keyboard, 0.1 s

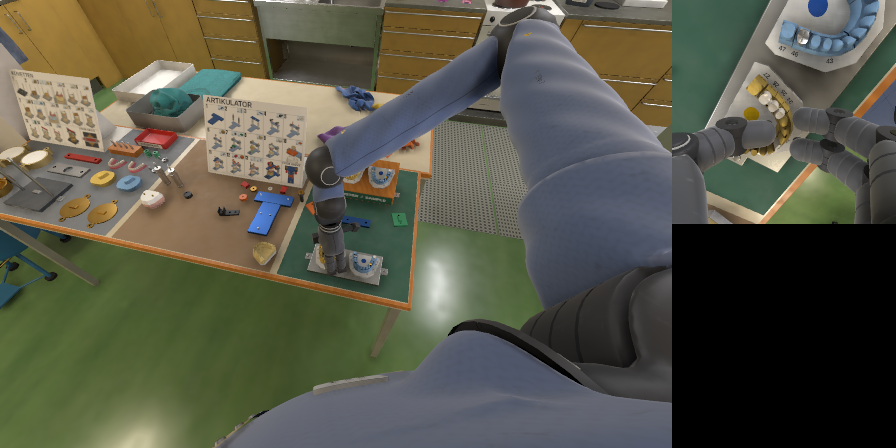R -17 741 430, 0 100 0, 27 1 -96, 14, tips 0 -19 159, 15 17 160, -15 17 160. Base. Head -20 52. Camera 782, 0 79 61, 100 0 0

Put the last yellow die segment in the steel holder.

> r4 s1
